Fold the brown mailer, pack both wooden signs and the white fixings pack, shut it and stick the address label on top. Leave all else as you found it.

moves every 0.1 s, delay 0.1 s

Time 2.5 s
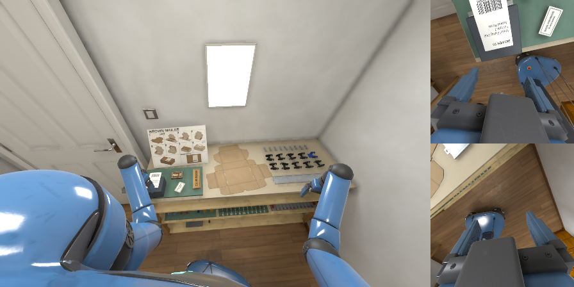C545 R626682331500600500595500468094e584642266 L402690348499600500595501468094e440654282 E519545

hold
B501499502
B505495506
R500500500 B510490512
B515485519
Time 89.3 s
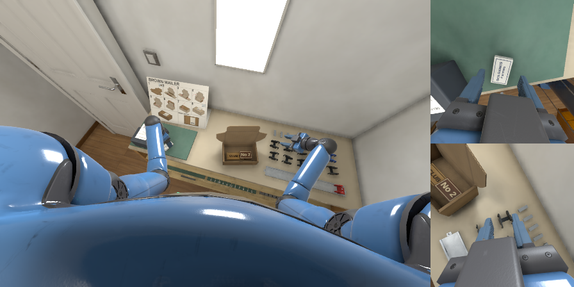C563 R601686349465577554553469579039e571649256 L420712357500600500576500436068e442648280 E509563

L497522498
L499518500
L500511500
hold
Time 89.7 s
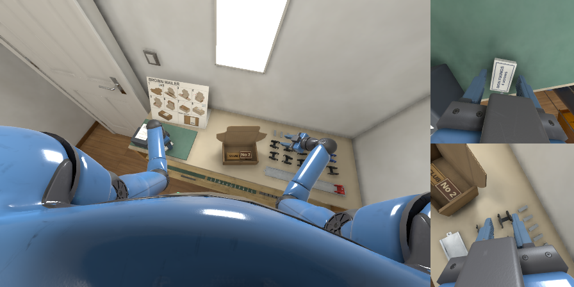C563 R601686349465577554553469579039e571649256 L419721356500600500576500436058e441647281 E509563

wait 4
L500500500500500500481
hold
hold
hold
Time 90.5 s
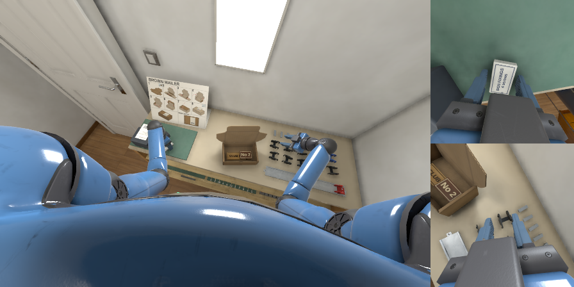C563 R601686349465577554553469579039e571649256 L420722356500600500576500435058e441647281 E509563

hold
hold
hold
hold
L500493500
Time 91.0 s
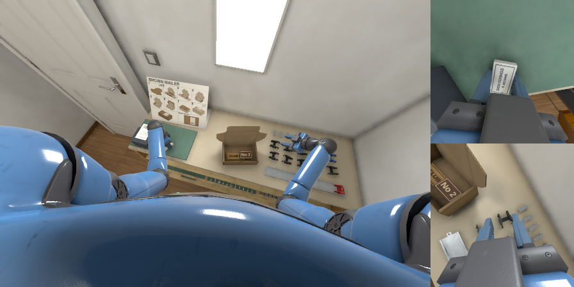C563 R601686349465577554553469579039e571649256 L420722356500600500576500435041e441647281 E509563

L500483500
L501470499
L503458499
L515459495499496500500
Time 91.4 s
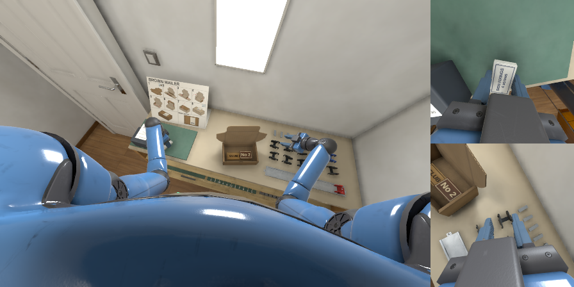C563 R601686349465577554553469579039e571649256 L420712356500600500576500436041e442648280 E509563

L535470489499490500500
L551483485499486500500
L559493482500484500500
L562499481500483500500
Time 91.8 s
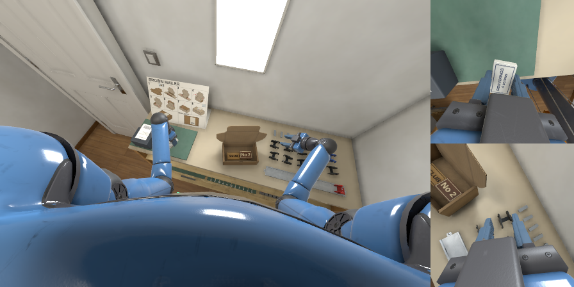C563 R601686349465577554553469579039e571649256 L436700351500600500586500448041e446649274 E509563

L562501481499482500500
L562501481499482499500
L562501481500483499500
L562500482500484499500
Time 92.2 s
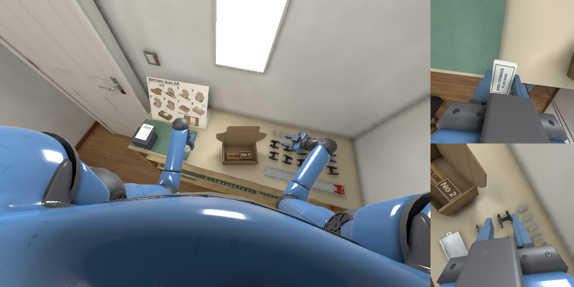C563 R601686350465577554553469579039e571649256 L463700343499600500596501473041e451651266 E509563

L563501484500485499500
L564501489500487500500
L565501495499490500500
L565502499499493499500
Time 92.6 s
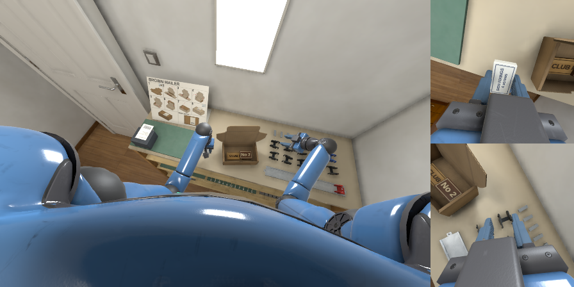C563 R601686350465577554553469579039e571649256 L490701338499600500600501493041e455651266 E509563

L565502502500496499500
L562503503500497499500
L555505503500497499500
L544507502
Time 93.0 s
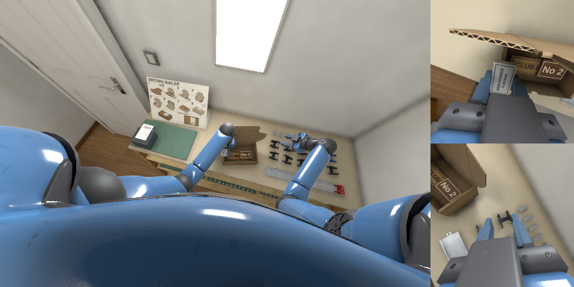C563 R601686349465577554553469579039e571649256 L517702339499600500600501500041e466648275 E509563

L531507501
L517505501
L507502501
hold
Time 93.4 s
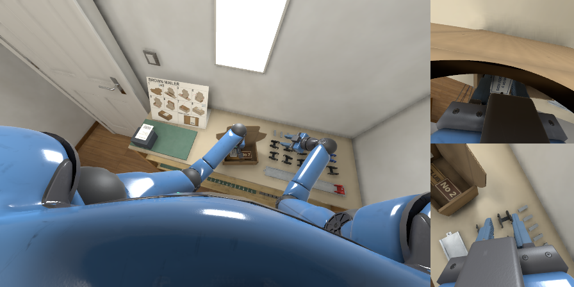C563 R601686349465577554553469579039e571649256 L529705339500600500600500501041e474644281 E509563

hold
hold
L500511500
L500522500
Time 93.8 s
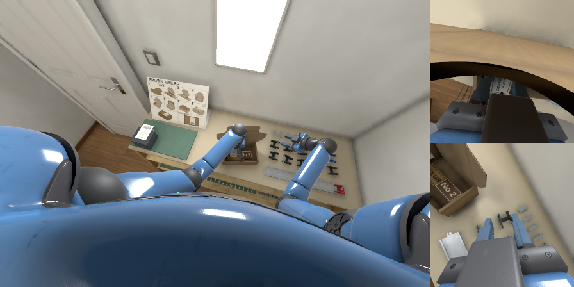C563 R601686349465577554553469579039e571649256 L529705340500600500600500501041e475644281 E509563

L500529500
L500530500
L500524500
L500516500
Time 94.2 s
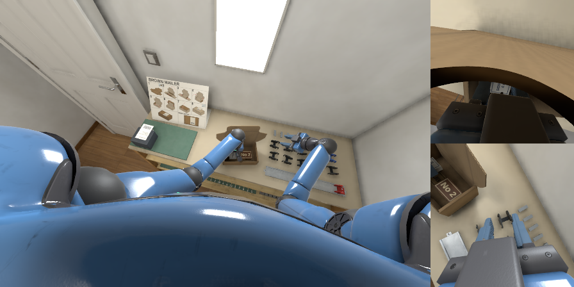C563 R601686349465577554553469579039e571649256 L529718339500600500600500501041e476643282 E509563

L500508500
hold
hold
L499500499500500500513
hold
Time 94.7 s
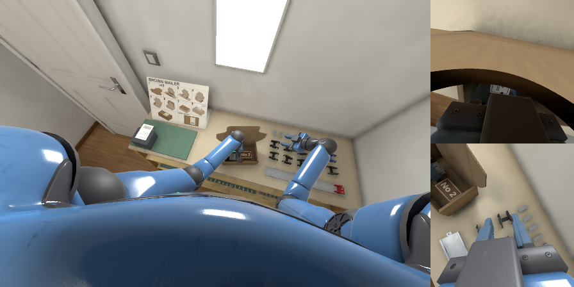C563 R601686350465577554553469579039e571649256 L529721340500600500600500500041e476643283 E509563

hold
hold
hold
hold
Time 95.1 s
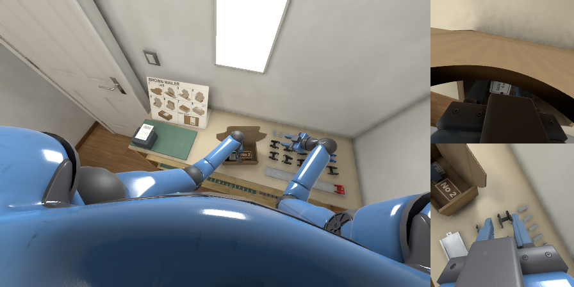C563 R601686349465577554553469579039e571649256 L529721339500600500600500500054e476643282 E509563

L500497500
L500487500
L499474499
L495460499501504499500
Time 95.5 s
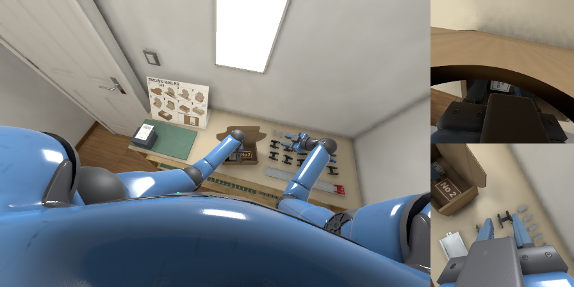C563 R601686349465577554553469579039e571649256 L529717339500600500600500500054e476643282 E509563

L488452500503510497500
L473463500507520493500
L459479501510530489500
L453487501511535488500
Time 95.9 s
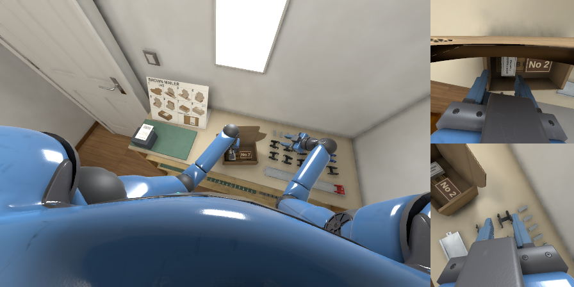C563 R601686349465577554553469579039e571649256 L520700339509599507597493478054e467647275 E509563

R498500500500499500500 L453487502512535488500
R494502504497494501500 L456488503513535488500
R489506508494488502500 L460490505512535488500
R484509512490482504500 L473493514512534489500
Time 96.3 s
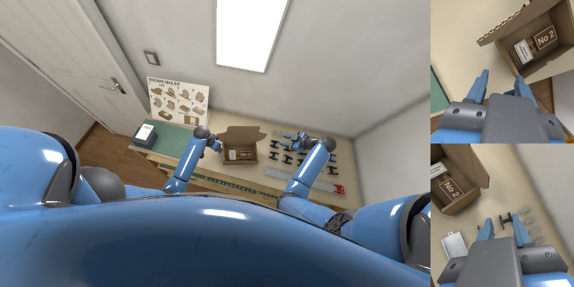C563 R599686351461578549548472583039e573648258 L501695340533594513570486430054e453652261 E509563

R479512514487476505500 L486497524512533489500
R478512515487474505500 L494500530511531490500
R478512514487475504500 L498501530510529490500
R475508511490480503500 L506500526509525491500
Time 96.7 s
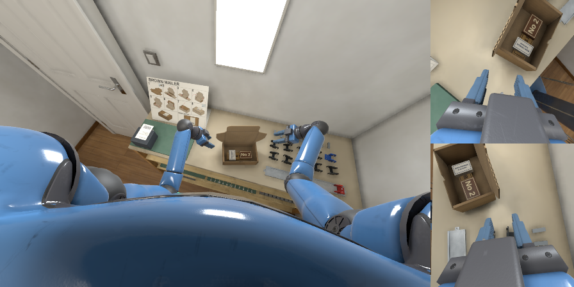C563 R590692356443580517517491598039e580640275 L495693350553585507527492404054e451651265 E509563

R470504506493486503500 L514500520508521493500
R471502501496493502500 L520499511505513496500
R477500499499498500500 L522499503
R486499498 L516499499
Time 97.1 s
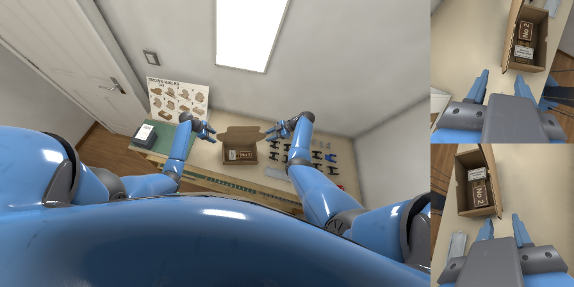C563 R578694359439579499499501600039e581632288 L502694358561579500501499400054e453648278 E509563

R495499499 L507499499
R499500500
hold
hold
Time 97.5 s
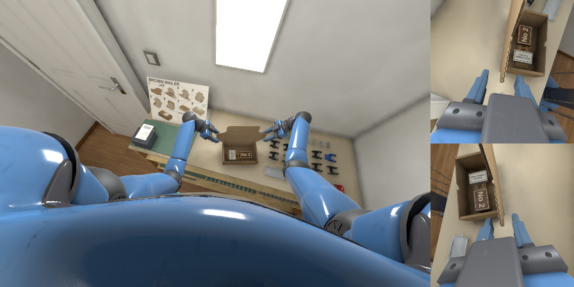C563 R575694359439579499499500600039e578634287 L504694358561579500501499400054e454648280 E509563

hold
R500499499500500500460 L500500499500500500460
R501499499 L500500499500500500460
R501500500499499500500 L500500499500500500460
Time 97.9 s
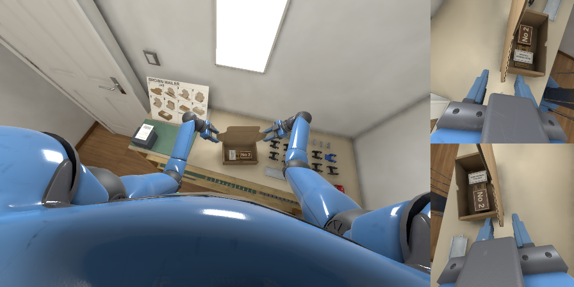C563 R575694359439579499499500600039e579634287 L504694358561579500501499400054e454648279 E509563

hold
R500499500500500500500 L500500500500500500460
R499499499500502500500 L500500500500499500464
R498499497500508500500 L499499497500492500500
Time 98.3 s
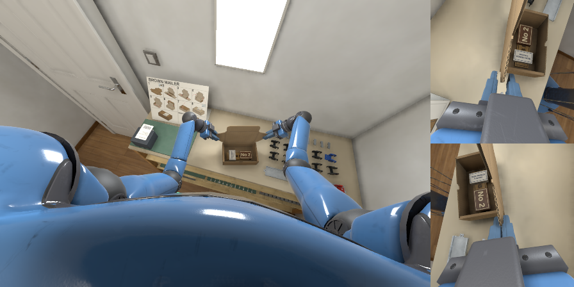C563 R575694359439579499499501600006e579634288 L504694358561579500501499400015e454648279 E509563

R497499494500516500500 L498499494500485500500
R495500490500525500500 L498500492500477501500
R491500488501531500500 L497500491500472501500
R485500487501535500500 L497500491501468500500
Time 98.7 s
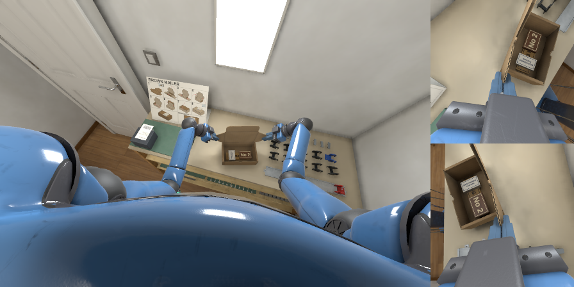C563 R574694356442580516528501596006e575641277 L503694356558580516528499404006e453650270 E509563

R481501487502538500500 L497501493502466500500
R477502488503539501500 L498503494503466499500
R475502489504539501500 L499504495504466499500
R474503491506537501500 L499504496505467499500
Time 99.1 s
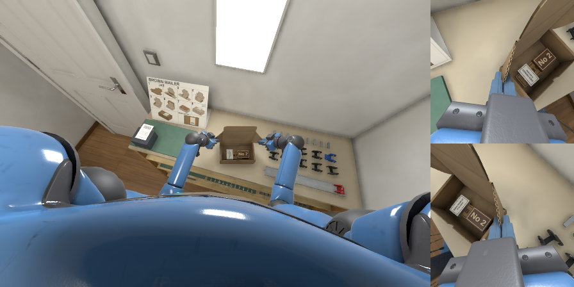C563 R566694351460578548576498565006e562651252 L502694353543578546571502429006e450652253 E509563

R475504493507535502500 L499505497506469498500
R478504495508531503500 L500506498507474497500
R481504496508526503500 L499506499507478497500
R482505496509522502500 L498507500507480497500
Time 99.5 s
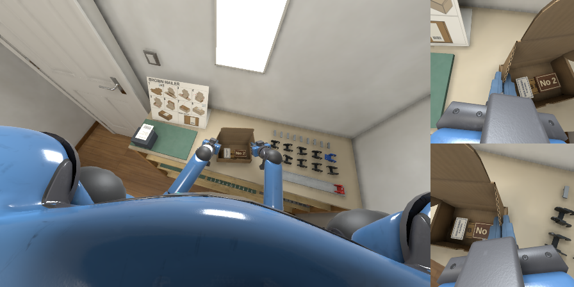C563 R557695348488571569598497520006e555652230 L502695351522570568594504465006e445651246 E509563

R484505497510519502500 L498507500508483496500
R485505497510516503500 L498507499508486496500
R486505497510514503500 L497508499509488496500
R487507497512511502500 L496508499511490496500
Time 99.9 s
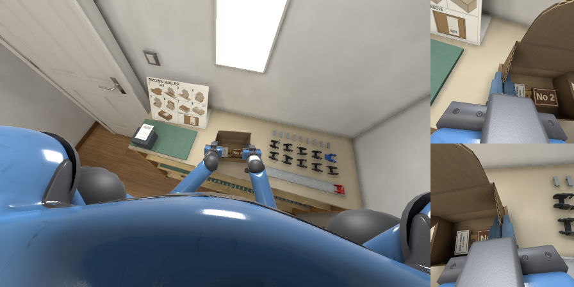C563 R550697346507560580600499492006e558650222 L501697351509560580599500489006e442651245 E509563

R489507497513509501500 L496509499512493497500
R493507497514506500500 L496509499513496497500
R496508497514502499500 L496510498514498498500
R497508496514500499500 L497510498514499499500
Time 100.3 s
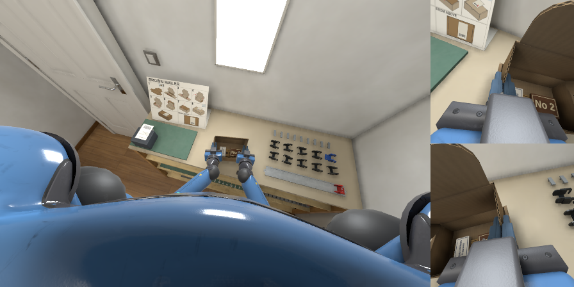C563 R546701345516543589598503481006e562650221 L499700350505542590600496496006e441651245 E509563

R498508496514500499500 L498510497513500499500
R498507497513500499500 L499509498512500499500
R499505499509500499500 L500506499508500499500
R499502500505500500500 L500503499504499499500
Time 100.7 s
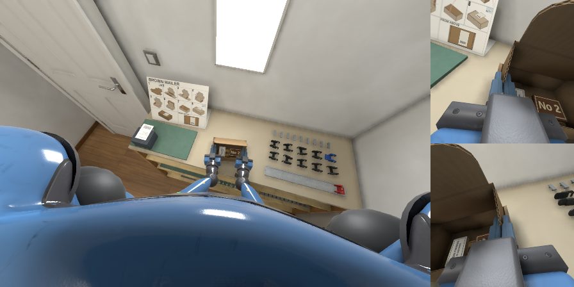C563 R546704343516525595598505482006e563650222 L499704348506524597600495495006e441651247 E509563

L500502500
L500501500
hold
hold
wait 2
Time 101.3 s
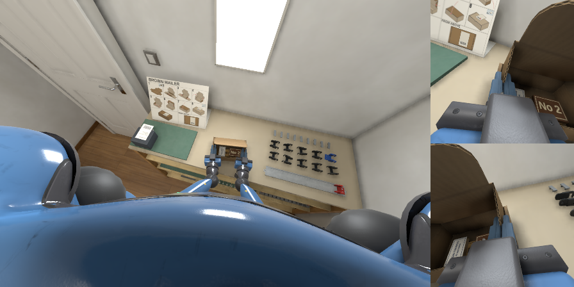C563 R546705343516522596598506482006e563651223 L499704348506522597600494496006e442651247 E509563

R501499500
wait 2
R500499500500500500540
R500499500500500500540
R500499500500500500540
R500500500500500500540
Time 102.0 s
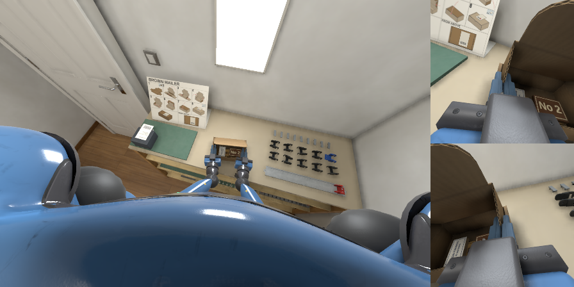C563 R546704343516522596598505482006e563651223 L499704348506522597600494496006e442651247 E509563

R500500500500500500540
R500500500500500500540
hold
hold
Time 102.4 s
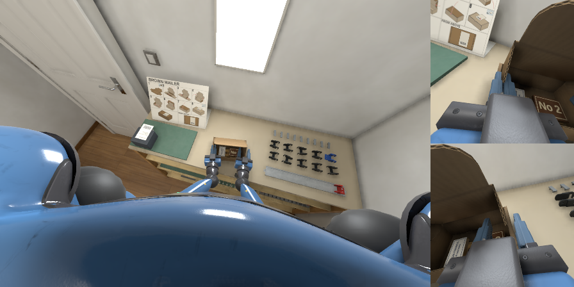C563 R546704343516522596598505482047e562651223 L499704348506522597600494496006e442651247 E509563

hold
hold
R500500499
R499498492
R499496482
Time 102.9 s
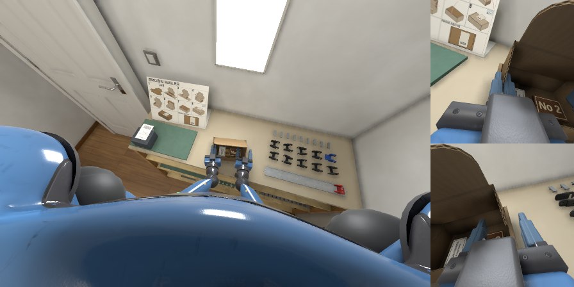C563 R546704343516522596598505482064e563651223 L499704348506522597600494496006e442651247 E509563

R502494474
R506493470
R519494476499504495500 L500501500500500500500
R534494485497510490500
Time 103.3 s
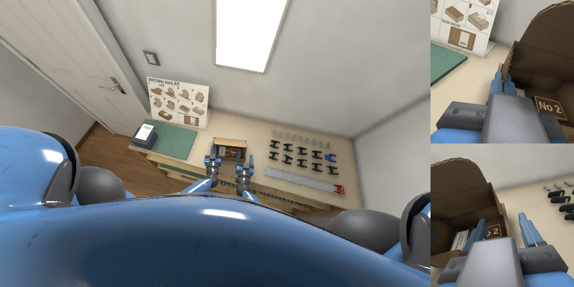C563 R547702333516522596598505482064e568648215 L499704348506522597600494495006e442651248 E509563

R540491493494514486500
R539486498492516483500
R532476505489515482500
R521467512486513483500
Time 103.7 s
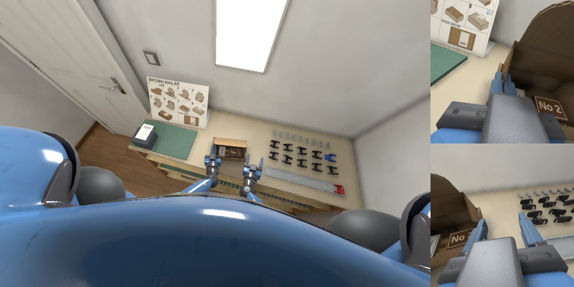C563 R563698328538524589592484465064e568647211 L499705348506521598600494495006e442651248 E509563

R514463517483510486500
R512463518480509489500
R508464517478505492500
R503467516476500495500
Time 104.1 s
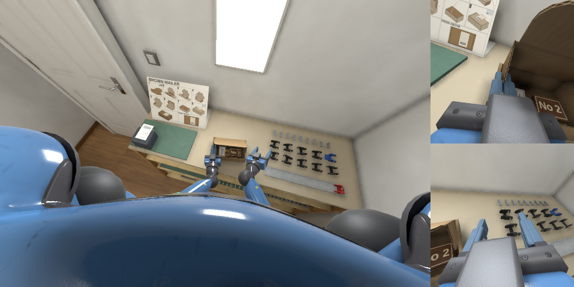C563 R570683335558534574579456459064e564649217 L499705348506521598600494495006e442651248 E509563

R487475515473491496500
R469483515471482496500
R457489514470473496500
R451491513470467496500
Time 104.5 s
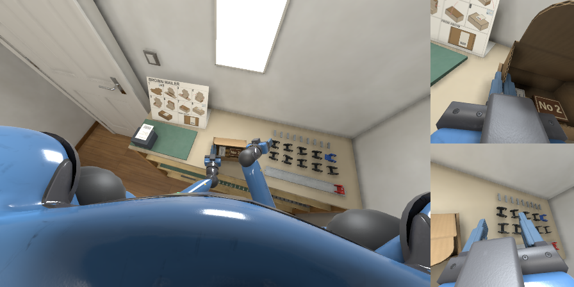C563 R565671341553558562579439490064e559652230 L499705348506521598600494495006e442651248 E509563

R449492512471462496500
R449492511473458496500
R451497509475457496500
R454506506476458496500
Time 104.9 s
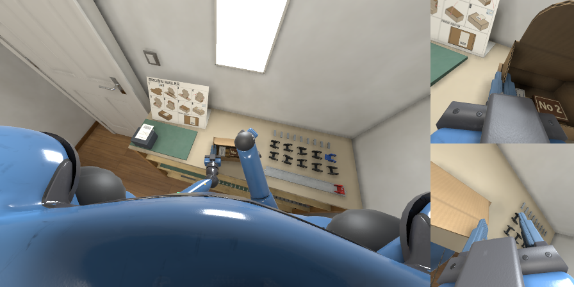C563 R543668346524581553561444557064e554652246 L499705348506521598600494495006e442651248 E509563

R460514503479464497500
R468517501482471498500
R481516496487483499500
R493512491493494500500
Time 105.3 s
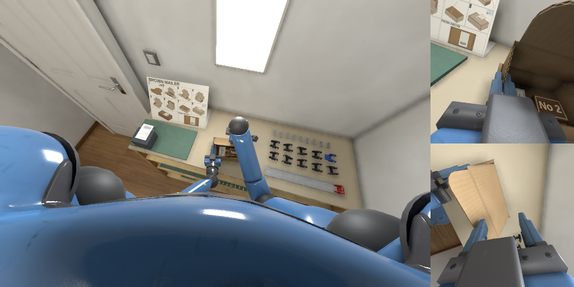C563 R525672347505595532516467593064e548649260 L499705348506521598600494495006e442651247 E509563

R498512489495499501500 L500500500
R499515489495500501500
R500519491494501501500
R500522495494501501500
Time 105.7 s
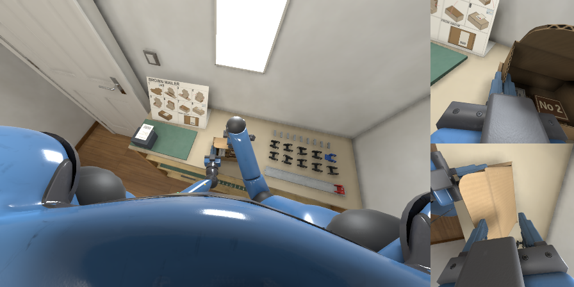C563 R523678344502597523510477597064e548649260 L499705348506521597600494495006e442651247 E509563

R501524500494501501500
R501523504494500500500
R502520509496500500500
R503518512
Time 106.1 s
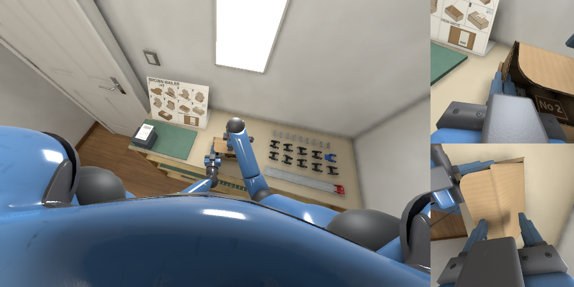C563 R523686343501599513511487599064e548648263 L499705348506522597600494495006e442651247 E509563

R503514514
R503509514501501500500
R502506511
R502504508
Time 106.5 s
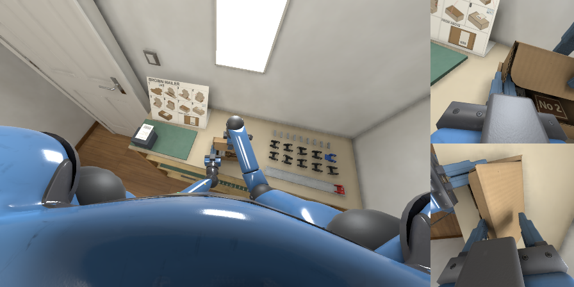C563 R523692348501599511511489599065e547647267 L499705348506522597600494496006e443651248 E509563

R501502502
R500500496
R500497492
R500494490
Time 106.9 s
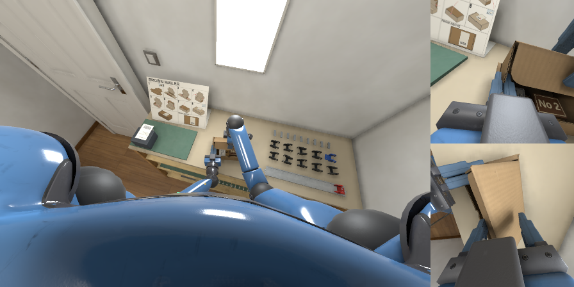C563 R523692349501599511511489599064e547647267 L499705348506522597600494496006e443651247 E509563

R500492491
R500490493502501499500
R500490497503501499500
R500491501
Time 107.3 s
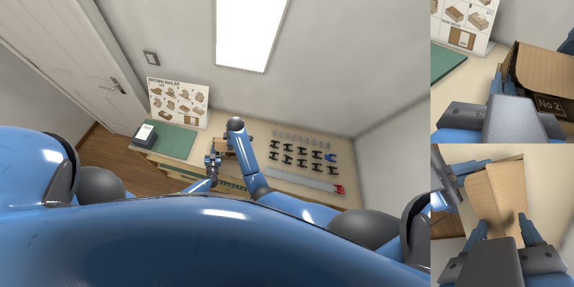C563 R523688345501599512511488599064e547648264 L499705348506522597600494496006e442651247 E509563

R501494502502500500500
hold
hold
R500500500
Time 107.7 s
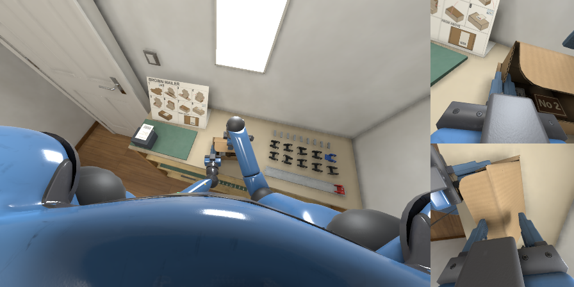C563 R523686345502599515511485598064e548648263 L499705348506522597600494495006e442651247 E509563

hold
L500500500500500500540
L500500500500500500540
L500500500500500500540
L500500500500500500540
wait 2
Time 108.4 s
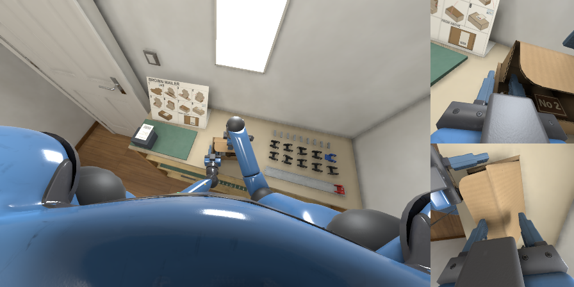C563 R523686345502599515511485598064e548648263 L499705348506522597600494495039e442651247 E509563

hold
hold
R501501500499499500500 L500499496
R503504502498495500500 L498497487
R503506502497494500500 L495495478
